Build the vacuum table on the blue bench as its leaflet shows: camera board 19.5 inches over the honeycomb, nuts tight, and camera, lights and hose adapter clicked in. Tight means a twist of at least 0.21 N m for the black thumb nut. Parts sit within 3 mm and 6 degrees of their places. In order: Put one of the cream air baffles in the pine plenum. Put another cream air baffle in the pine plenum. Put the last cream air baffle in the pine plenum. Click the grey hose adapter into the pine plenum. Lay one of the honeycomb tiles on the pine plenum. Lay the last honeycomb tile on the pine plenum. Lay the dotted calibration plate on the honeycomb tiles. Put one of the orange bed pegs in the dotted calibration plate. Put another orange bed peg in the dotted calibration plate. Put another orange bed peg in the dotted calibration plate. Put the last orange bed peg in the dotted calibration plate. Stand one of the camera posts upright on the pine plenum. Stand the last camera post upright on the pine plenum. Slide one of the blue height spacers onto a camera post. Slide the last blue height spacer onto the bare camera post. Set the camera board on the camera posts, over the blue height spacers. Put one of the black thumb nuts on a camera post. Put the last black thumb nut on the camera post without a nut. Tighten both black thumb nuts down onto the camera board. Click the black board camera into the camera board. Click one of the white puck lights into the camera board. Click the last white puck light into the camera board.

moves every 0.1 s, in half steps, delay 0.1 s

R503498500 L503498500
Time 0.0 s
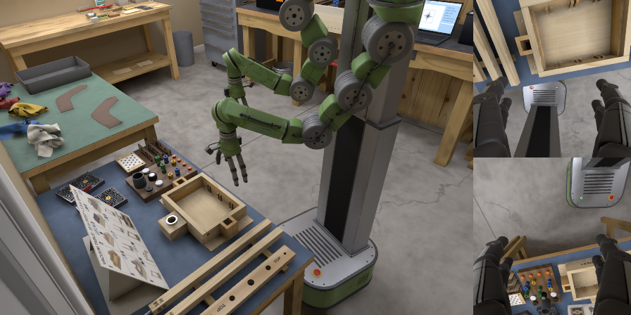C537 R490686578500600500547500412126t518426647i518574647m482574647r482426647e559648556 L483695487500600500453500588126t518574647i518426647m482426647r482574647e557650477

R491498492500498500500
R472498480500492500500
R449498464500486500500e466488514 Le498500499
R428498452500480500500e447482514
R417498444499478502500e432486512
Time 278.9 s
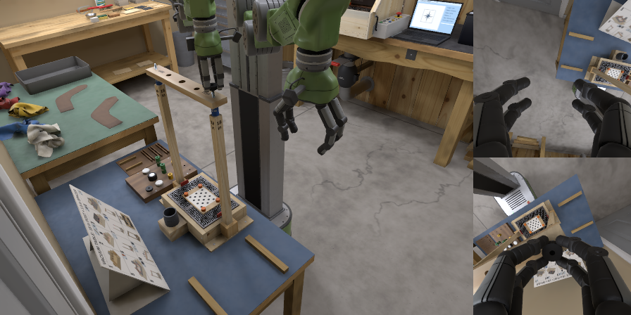C537 R476597461500600500522500403009t518488647i518513646m482513646r482486646e461557534 L528594384500600500423500563065t518541646i518459646m482459646r482541646e518555458

R499502504
R501504506
hold
R501502506
R499502507
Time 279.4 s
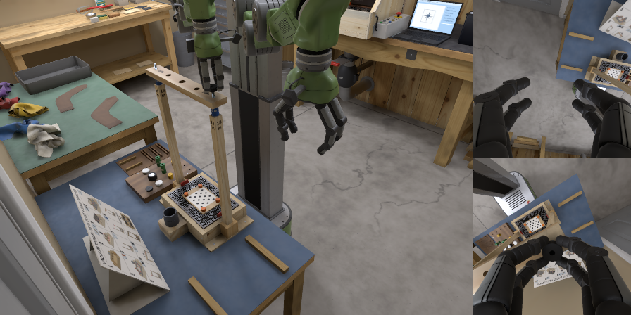C537 R476598461500600500522500403009t518488647i518513646m482513646r482486646e461558534 L528594384500600500423500563065t518541646i518459646m482459646r482541646e518555458

R499504507
R499506507
hold
hold
R501498506
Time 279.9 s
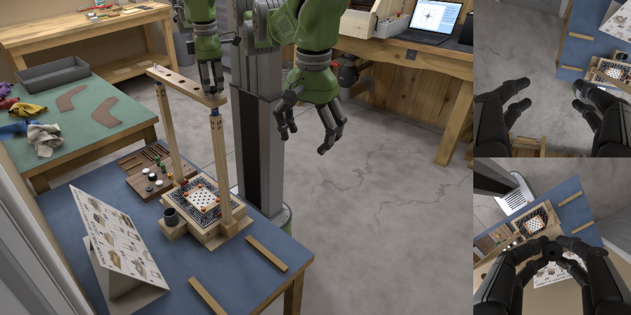C537 R476599461500600500522500403009t518488647i518513646m482513646r482486646e461559534 L528594384500600500423500563065t518541646i518459646m482459646r482541646e518555458

hold
hold
R499504507
R499508507
R501508506
R501506506
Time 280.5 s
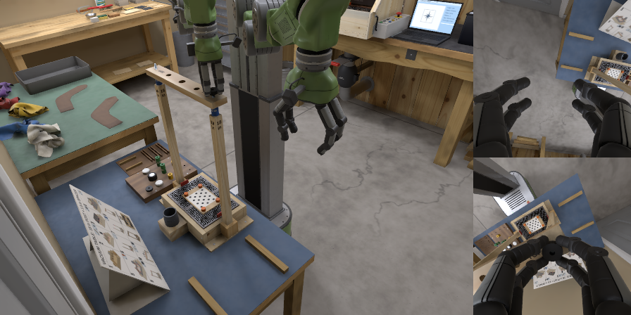C537 R476600461500600500522500403009t518488647i518513646m482513646r482486646e461560534 L528594384500600500423500563065t518541646i518459646m482459646r482541646e518555458

R499504507
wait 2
Rm500499500
Rm500500501
Rt500499500i500501500m500501500r500499500
Rt500498500i500502500m500502500r500498500
Rt500497500i500503500m500503499r500497500
Rt500496500i500504500m500504500r500496500
Rt500491500i500510500m500509500r500492500
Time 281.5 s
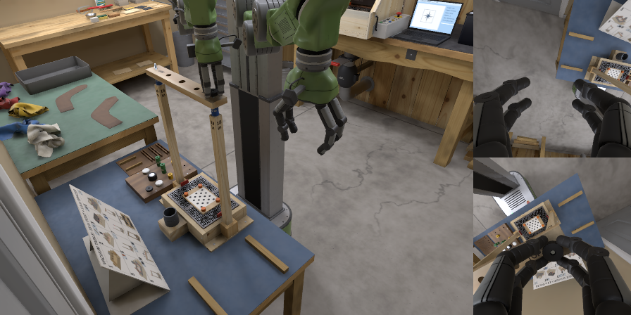C537 R476601461500600500522500403012t518487647i518514646m482514647r482485646e461561534 L528594384500600500423500563065t518541646i518459646m482459646r482541646e518555458

Rr500495500
Rt500495500i500505501m500505500
Ri500500501m500501500r500499501
hold
Rr500499500
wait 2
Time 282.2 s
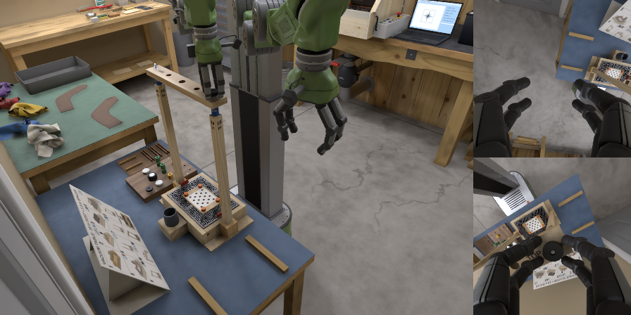C537 R476601461500600500522500403028t518478647i518522647m482522646r482478647e461561534 L528594384500600500423500563065t518541646i518459646m482459646r482541646e518555458

R501476506
R493452505500502500500
R466450501500506500500
R432462499500512500500e466474491
R401478495498518499500
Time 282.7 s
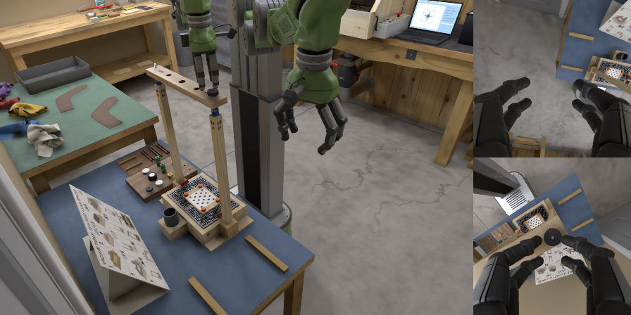C537 R473594460500600500520500402028t518478647i518522647m482522646r482478646e459554534 L528594384500600500423500563065t518541646i518459646m482459646r482541646e518555458

R380494493500522500500
R372500497500524500500
R373498501499526502500
R376498508499524502500e437502496
R378498515499524502500e437504498
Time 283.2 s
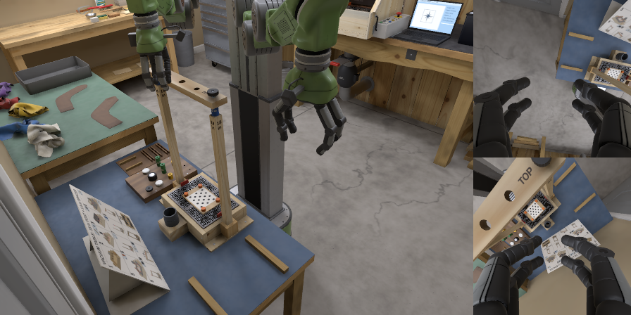C537 R442592458501600500499500400028t518478647i518522647m482522646r482478646e443552533 L528594384500600500423500563065t518541646i518459646m482459646r482541646e518555458

R377498522499524502500e436502500
R376498526500524500500e436502503
R375498531500524500500
R377500535499524502500
R381500540499524502500
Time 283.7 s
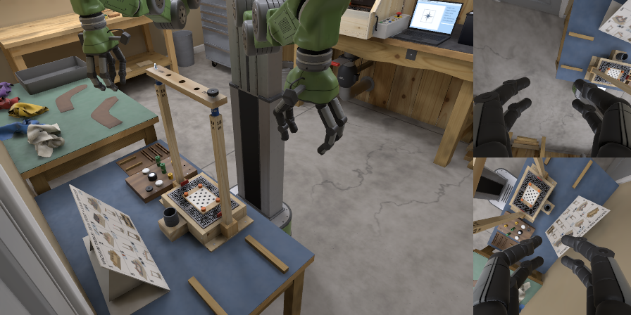C537 R404591463501600500474500403028t518478647i518522647m482522646r482478646e425552534 L528594384500600500423500563065t518541646i518459646m482459646r482541646e518554458

R383500547502524501500
R385498554502524501500e438500517
R388498559499524502500e440506521
R390500563499524502500e440504524
R395506567500520500500e444510525
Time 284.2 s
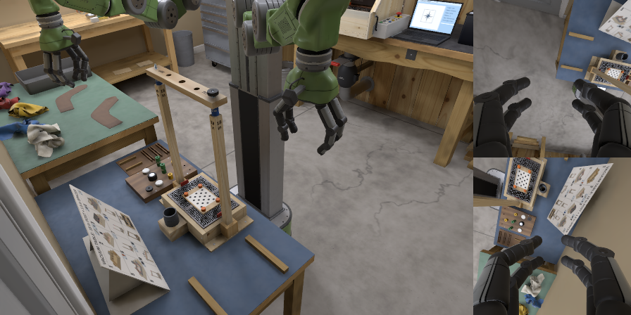C537 R371591475500600500453500412028t518478647i518522647m482522646r482478646e408552540 L528594384500600500423500563065t518541646i518459646m482459646r482541646e518555458

R419536569499504502500
R450572565499488502500
R490598554502472501500
R520610542502460501500
R535616536502454501500
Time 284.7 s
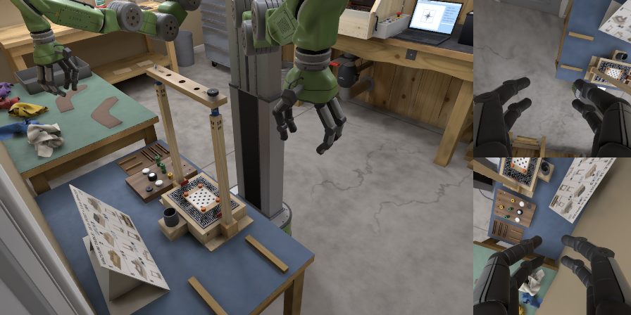C537 R357609491500600499461499408028t518478647i518522647m482522646r482478646e400567550 L528594384500600501423500563065t518541646i518459646m482459646r482541646e519555458

R538618536501452498500e532594533
R535620536501454498500e533576539
R532620536501454498500
R532618536500454500500
R531616535500454500500
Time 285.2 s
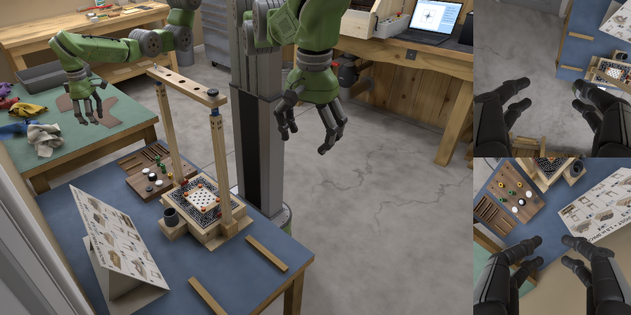C537 R366641500500600499504499400028t518478647i518522647m482522646r482478646e409595561 L528594384500600500423500563065t518541646i518459646m482459646r482541646e519555458

R532618536502454501500
R534618535500454500500
R534616535500454500500
R532616536500454500500
R532616536500454500500
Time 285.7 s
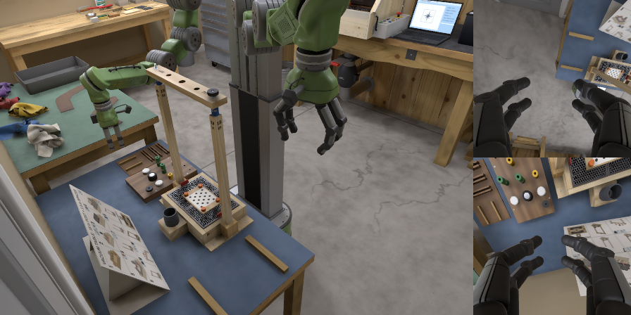C537 R375674509500600500546500411028t518478647i518522647m482522646r482478646e417619571 L528594384500600500423500563065t518541646i518459646m482459646r482541646e518555458

R532616533500454500500
R532616533500454500500
R532616533499454502500
R531616532497458500500
R527610530497464500500
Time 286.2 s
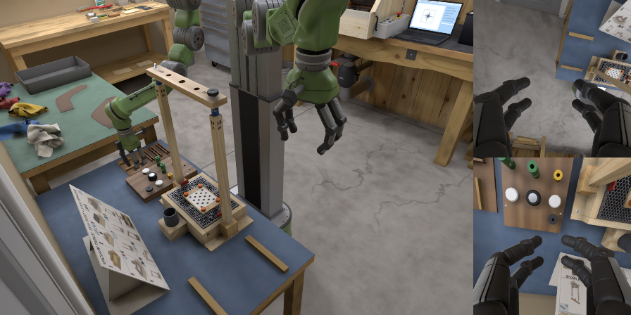C537 R384707517500600501579500439028t518478647i518522647m482522646r482478646e425633581 L528594384500600500423500563065t518541646i518459646m482459646r482541646e518555458

R519598521499474502500
R511586512499484502500
R503564505
R500542503
R500518500
